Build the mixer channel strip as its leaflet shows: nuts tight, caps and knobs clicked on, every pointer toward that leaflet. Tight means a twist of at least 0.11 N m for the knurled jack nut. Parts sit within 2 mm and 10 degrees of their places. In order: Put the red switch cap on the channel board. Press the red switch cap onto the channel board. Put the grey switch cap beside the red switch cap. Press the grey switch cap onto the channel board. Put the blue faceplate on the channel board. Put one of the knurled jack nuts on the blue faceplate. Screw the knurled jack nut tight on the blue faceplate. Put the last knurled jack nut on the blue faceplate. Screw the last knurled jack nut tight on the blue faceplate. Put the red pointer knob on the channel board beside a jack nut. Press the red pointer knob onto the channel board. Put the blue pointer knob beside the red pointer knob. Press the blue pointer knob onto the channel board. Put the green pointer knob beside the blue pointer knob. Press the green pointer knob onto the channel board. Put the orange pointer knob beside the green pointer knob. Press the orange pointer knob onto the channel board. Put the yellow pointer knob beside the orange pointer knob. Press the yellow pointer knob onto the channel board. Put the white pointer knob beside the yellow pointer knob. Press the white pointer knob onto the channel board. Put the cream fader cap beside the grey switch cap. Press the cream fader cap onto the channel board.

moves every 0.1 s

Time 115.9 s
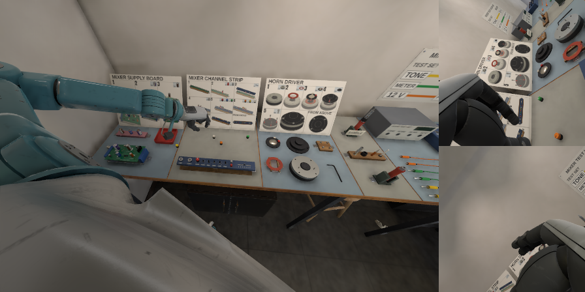C549 R622548268419490558558497581096t515488623i521606624m504606625e603590174 L486602363510594532410522463011t515472624i515435626m507456574e396536315 E535550

L504494530505496497500
L499493533504494497500e501525500
L491494535504493497500e500530496
L481498536503491497500e499533492
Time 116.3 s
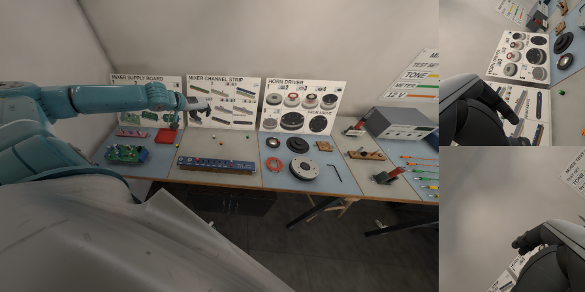C549 R622548268419490558558497581096t515488623i521606624m504606625e603590174 L486600376511592538413528458011t515472624i515435626m507456574e397547315 E535550

L472499537502489497500e498534488
L461503535501487497500e497533484
L448508531499485498500e496533479
L435512526498483499500e495532475
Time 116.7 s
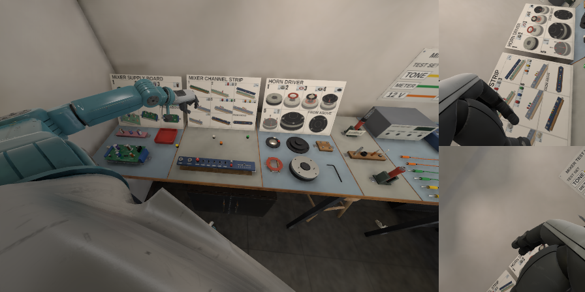C549 R622548268419490558558497581096t515488623i521606624m504606625e603590174 L469601391508591540424531443011t515472624i515435626m507456574e395561308 E535550

L424516519497482499500e494530471
L414520510496482499500e493526468
L406522500495482500500e493522465
L401522490495481501500e493517463
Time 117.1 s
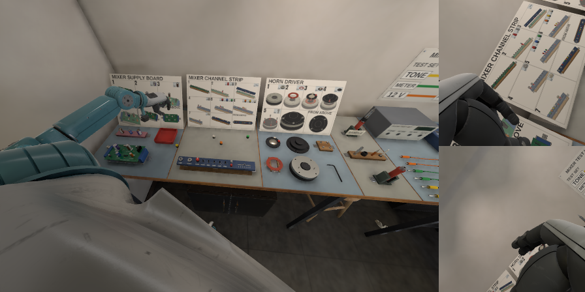C549 R622548268419490558558497581096t515488623i521606624m504606625e603589174 L434609396500594535441528424011t515472624i515435626m507456574e392571295 E535550

L400522479495481501500e493513462
L401520469495482501500e494510462
L405516461495483502500
L411512456495484502500
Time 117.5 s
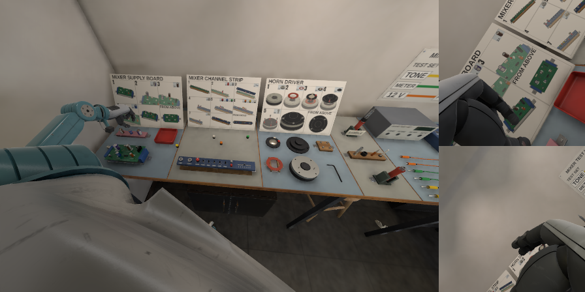C549 R622548268419490558558497581096t515488623i521606624m504606625e603590174 L391618384491596527463521410011t515472624i515435626m507456574e390576279 E535550

L420508453496485502500
L430505453497487502500
L440502455498489503500
L451499460498491503500
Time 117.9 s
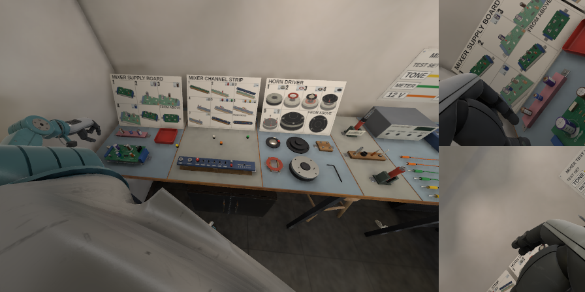C549 R622548268419490558558497581096t515488623i521606624m504606625e603590174 L360620364484597520481517403011t515472624i515435626m507456574e388575266 E535550

L462498467498493502500
L473498475499494501500
L483498484499496501500
hold
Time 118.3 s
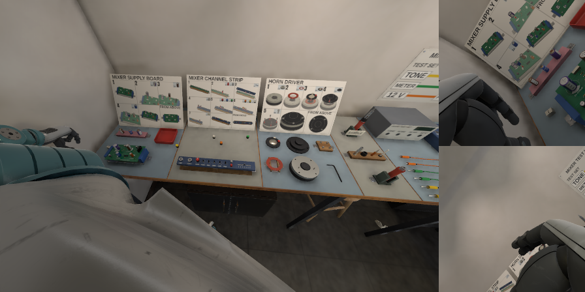C549 R622548268419490558558497581096t515488623i521606624m504606625e603590175 L347619352481597517489515402011t515472624i515435626m507456574e387574260 E535550

L499500499
hold
hold
L500503501501489497500
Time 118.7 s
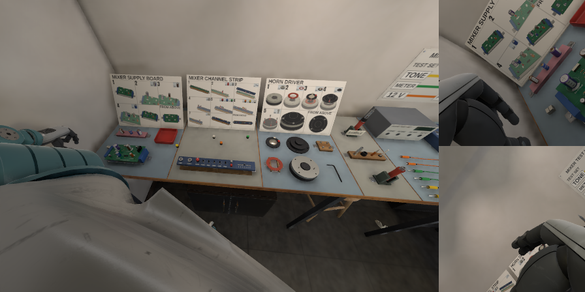C549 R622548268419490558558497581096t515488623i521606624m504606625e603590174 L347620352480597516491514401011t515472624i515435626m507456574e387574260 E535550

L499507501502478494500t500504500i500496499
L499511501503470492500
L500513501503466492500e513521500
L500514501502464491500
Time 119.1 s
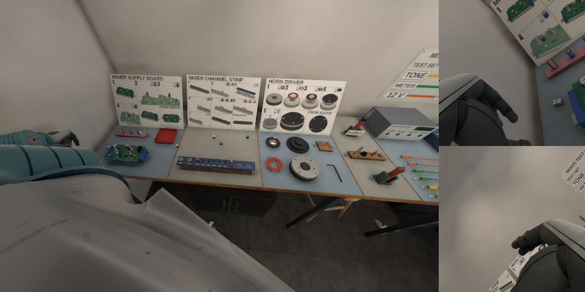C549 R622548268419490558558497581096t515488623i521606624m504606625e603590175 L347624352486598512536516408016t515476624i516431625m507456574e391579259 E535550

L499515501502463491500
L498516501501463492500
L499517500500463493500
L499520500499462494500
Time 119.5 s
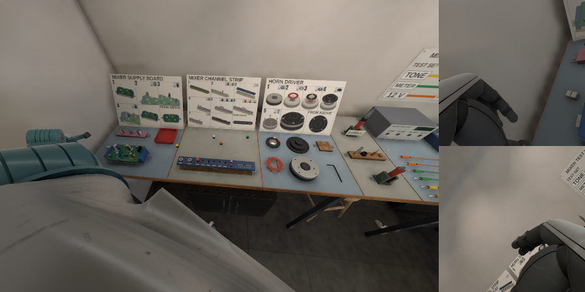C549 R622548268419490558558497581096t515488623i521606624m504606625e603590174 L347632352493600507579510440017t515476624i515431625m507456574e399590266 E535550

L499523501499462494500
L499527501498463495500
L499531501497465495500
L499530501497474497500
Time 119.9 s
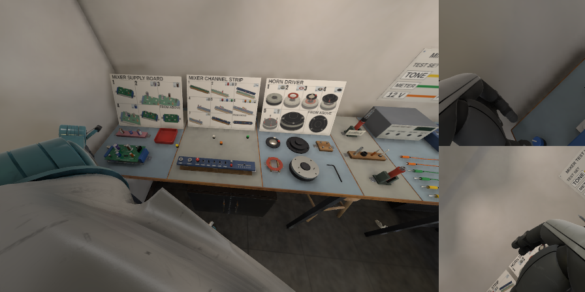C549 R622548268419490558558497581096t515488623i521606624m504606625e603590174 L346644352499600501599501488017t515476624i515431625m507456574e406595282 E535550

L499526500498484498500
L499519499499492499500
L500512500500497500500
hold
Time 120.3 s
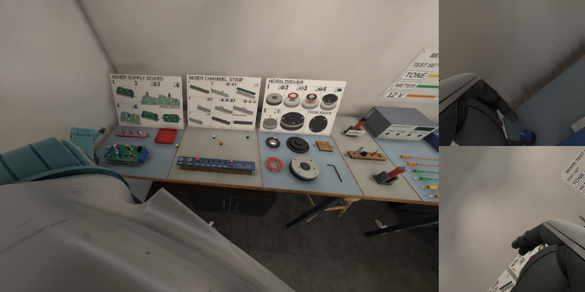C549 R622548268419490558558497581096t515488623i521606624m504606625e603590174 L346651352500600500600500498017t515476624i515431625m507456574e409594289 E535550

hold
hold
L500506499t500495500i499503500
L501512499
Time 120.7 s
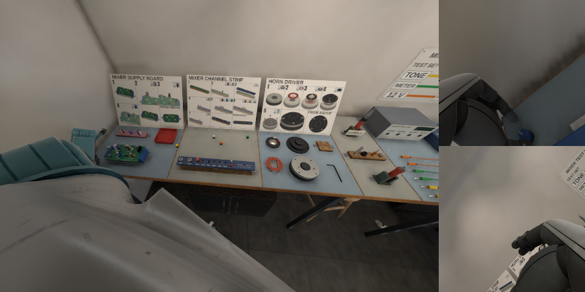C549 R622548268419490558558497581096t515488623i521606624m504606625e603590175 L346652352500600500600500498014t515473624i515432625m507456574e409595289 E535550

L501512499i500503500
L500509500t500496500i500504500
L500505500i500504500
Lt500497500i500504500
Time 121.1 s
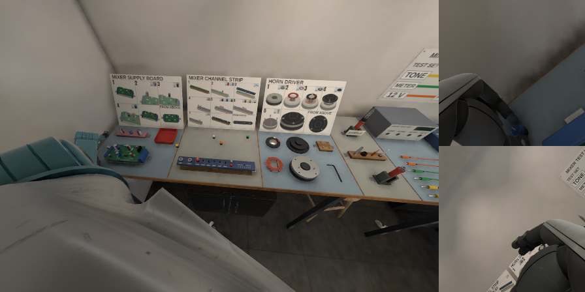C549 R622548268419490558558497581096t515488623i521606624m504606625e603590174 L346656352500600500600500498007t515469624i515436625m507456574e410595290 E535550

Lt500496500i500504500
Li500504500
Lt500496500i501504500
Lt500499500i500501500
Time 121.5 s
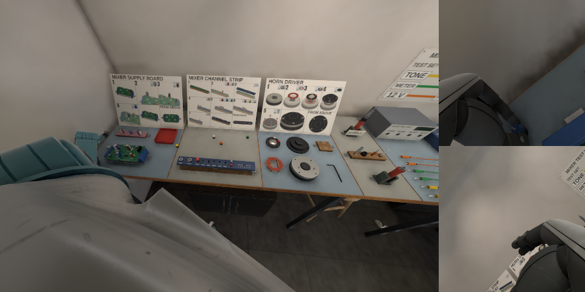C549 R622548268419490558558497581096t515488623i521606624m504606625e603590174 L346655352500600500600500498003t515466625i516439626m507456574e410595290 E535550

L501498500t501496498i501504498m500500499
L504488500501502501500t501492497i501508497m500500497
L510477500502505502500t501490497i501509497
L524469499503511505500m500500497
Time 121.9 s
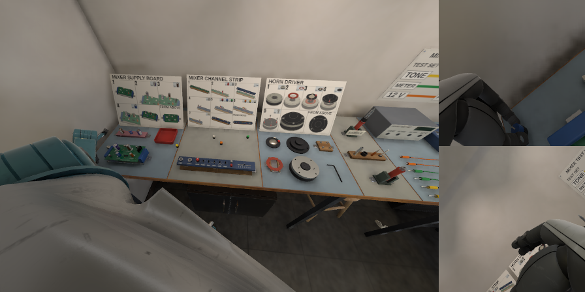C549 R622548268419490558558497581096t515488623i521606624m504606625e603590174 L350649352497600502600503493001t515465624i516440625m507456572e410597286 E535550

L539465498505517508500m500500497e507516455
L551468497507522510500m500500497e510515447
L559473497508526512500m500500497e513511446
L564479498508529512500e513506448
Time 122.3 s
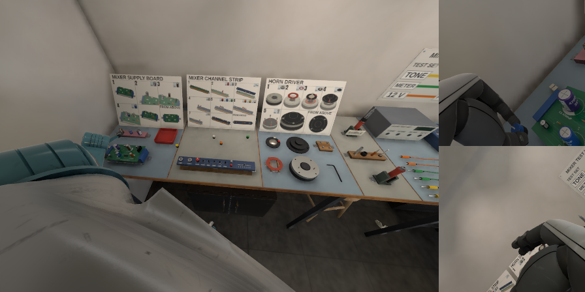C549 R622548268419490558558497581096t515488623i521606624m504606625e603590175 L371636351484597516590521462001t515465624i516440625m507456568e414603265 E535550

L566483498507530512500m500500497e511501452
L566486498506530511500e500492457
L566488499505530510500m500500497e491485464
L566492498503530508500e489485473
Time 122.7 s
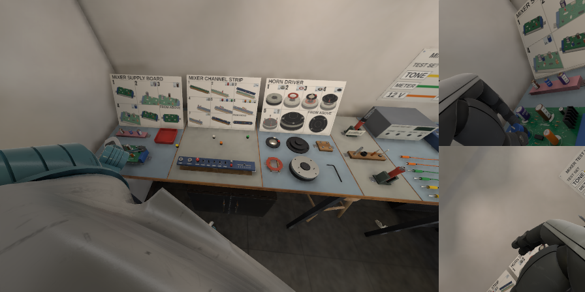C549 R622548268419490558558497581096t515488623i521606624m504606625e603590175 L398630351479592532562538431001t515465624i516440625m507456565e415600247 E535550

L566494499501530507500m500499498e490487481
L566495499499531505500e489489490
L566496500497531503500e487490499
L566498500495531502500e480489512
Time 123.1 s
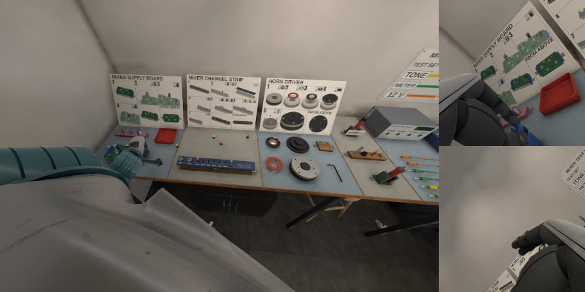C549 R622548268419490558558497581096t515488623i521606624m504606625e603590175 L426627350487592537524539411002t515465624i516440625m507455563e411596242 E535550

L566499501493531502500
L566502501490532501500
L567504502487532501500
L567507502485531502500
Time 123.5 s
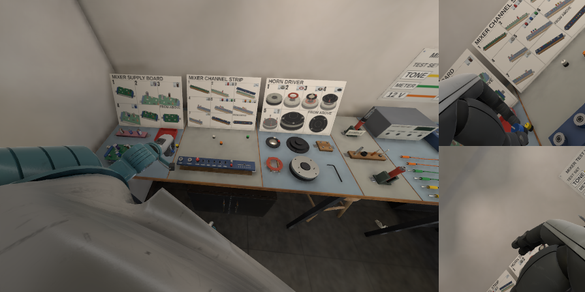C549 R622548268419490558558497581096t515488623i521606624m504606625e603590175 L454628350499597526481525405002t515465624i516440625m507455563e401591258 E535550

L566509502484531502500
L562514502484529503500
L556519503485527503500
L540520503489520503500
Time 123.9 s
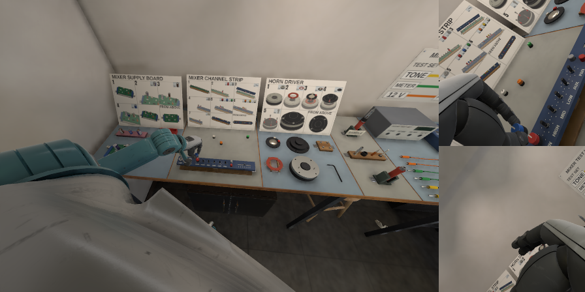C549 R622548268419490558558497581096t515488623i521606624m504606625e603590174 L479635349500600504444504417002t515465624i516440625m507455563e402589287 E535550

L523518502493512502500
L511515501496506500500
L504511501
L501506501
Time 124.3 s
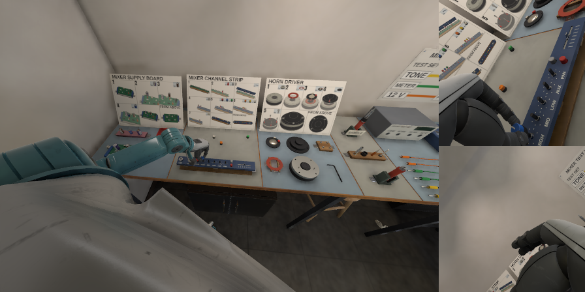C549 R622548268419490558558497581096t515488623i521606624m504606625e603590174 L484640349500600499438499422002t515465624i516440625m507455563e406590293 E535550

hold
hold
L500501500502495499500
L500502500504492499500
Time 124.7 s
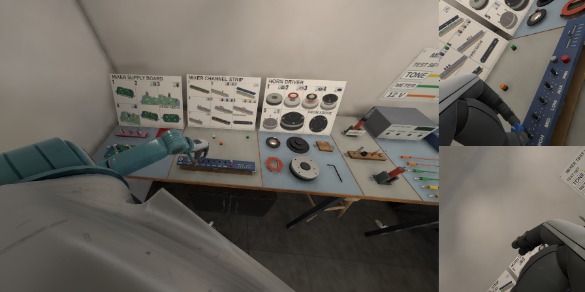C549 R622548268419490558558497581096t515488623i521606624m504606625e603589174 L484641349501600501441501419002t515465624i516440625m507455563e406591292 E535550

L500502499503494499500
L500503499
L500504500
L500504500
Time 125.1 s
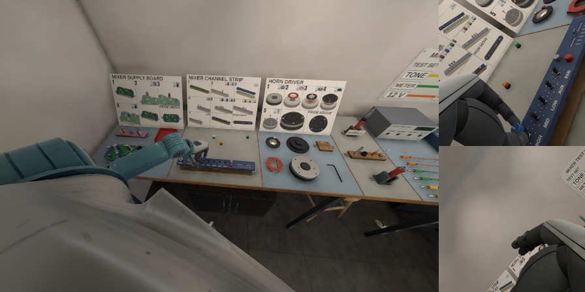C549 R622548268419490558558497581096t515488623i521606624m504606625e603590174 L484642349501600503444503417002t515465624i516440625m507455563e408593289 E535550

hold
hold
hold
L500503500
